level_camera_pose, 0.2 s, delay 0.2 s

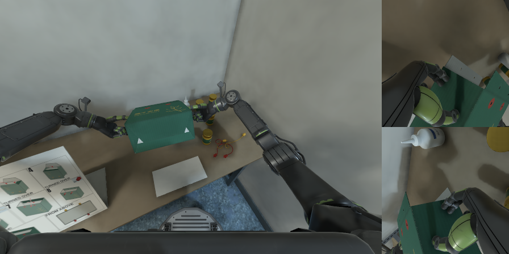R -15 442 466, -98 -3 -19, -9 95 30, 55, tips 15 12 124, 24 82 126, 6 81 124, -10 41 62, -21 40 56. L -277 443 390, 98 3 18, 3 -100 -1, 58, tips 15 -11 124, 24 -84 125, 6 -82 126, -10 -40 66, -22 -39 59. Base. Head 0 50. Camera 1392, 0 77 64, 100 0 0
R496611367402497481491595530055t500500500i500500500m500500500r500500500l500500500 L431611348598503518503400499058t500500500i500500500m500500500r500500500l500500500 B500500500 E500500

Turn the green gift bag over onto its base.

R495612367404498473487590541056t500499501m500501500r500499502l500499502 L432612347599506510507401486058t500501500i500502500m500499500r500501499
